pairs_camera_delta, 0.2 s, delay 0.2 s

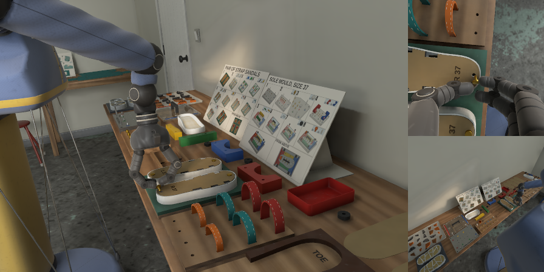R -133 141 1001, 13 98 12, -93 17 -32, 5, tips 0 -16 159, 15 14 161, -15 8 159. Base. Camera 474, -9 -94 -32

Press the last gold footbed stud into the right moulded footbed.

position x=+3 y=-5 z=-3 rotation rx=+16.1 ry=-4.1 rz=+7.5 grip=-5 thumb thumb_x=+0 thumb_y=+4 thumb_z=-2 index index_x=+0 index_y=-5 index_z=-3 middle middle_x=+0 middle_y=-1 middle_z=+0 | base forward=+0 left=+0 turn_left=+0.0
